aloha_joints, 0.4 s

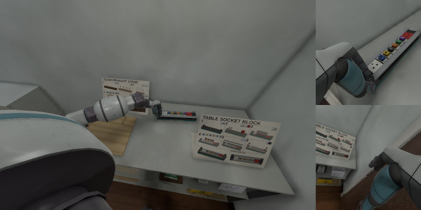R joints -56 51 129 138 117 -101 15, 151 -498 588, 0 0 -100, 100 0 0, 119, tips 21 -14 152, 30 130 154, 6 130 154. L joints 16 59 -21 110 45 -48 42, 605 366 66, 4 -28 -96, -100 -8 -2, 7, tips 24 -38 153, 24 -75 154, 9 -56 78. Torso joints 547. Base. Head 34 44. Camera 124 47 730, 59 40 -70, 56 -83 0
[0.283, 1.035, -0.361, 1.920, 0.792, -0.832, 0.736, 0.06, 0.024, -0.038, 0.153, 0.024, -0.075, 0.154, 0.009, -0.056, 0.078, -0.981, 0.893, 2.259, 2.412, 2.045, -1.758, 0.265, 1.00, 0.021, -0.014, 0.152, 0.030, 0.130, 0.154, 0.006, 0.130, 0.154, 0.547, 0.000, 0.000, 0.000, 0.598, 0.772]

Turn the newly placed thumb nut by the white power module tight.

[0.312, 1.060, -0.393, 1.891, 0.901, -0.787, 0.609, 0.00, 0.024, -0.072, 0.140, 0.030, -0.044, 0.140, 0.009, -0.056, 0.078, -0.981, 0.893, 2.258, 2.412, 2.044, -1.758, 0.264, 1.00, 0.021, -0.014, 0.152, 0.030, 0.130, 0.154, 0.006, 0.130, 0.155, 0.548, 0.000, 0.000, 0.000, 0.597, 0.772]
